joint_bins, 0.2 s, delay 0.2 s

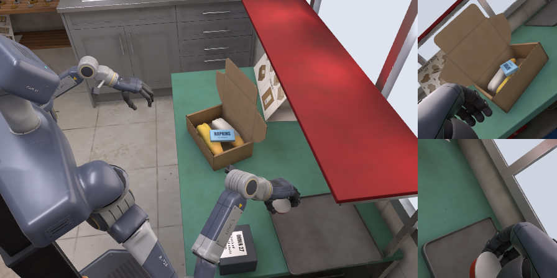R joints 78 58 -72 105 34 -74 16, 510 -418 117, 12 -25 -96, 98 -10 15, 43, tips 15 17 124, 21 74 125, 4 76 125, -13 72 122, -27 72 109. L joints 83 65 -74 118 -96 64 168, 442 220 171, 20 -16 -97, -74 62 -26, 47, tips 15 -16 125, 21 -78 125, 3 -77 125, -12 -78 122, -28 -80 109. Torso joints 582. Base. Camera -21 -685 982, 47 52 -72, 73 -68 -1

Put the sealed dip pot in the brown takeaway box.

101 130 127 129 115 122 145 73 128 130 128 128 127 128 128 128 128 128 128 128 128 128 128 128 128 128 128 128 128 128 124 128 128 128 128 128 128 128 128 128 128 128 128 128 128 128 128 128 128 128
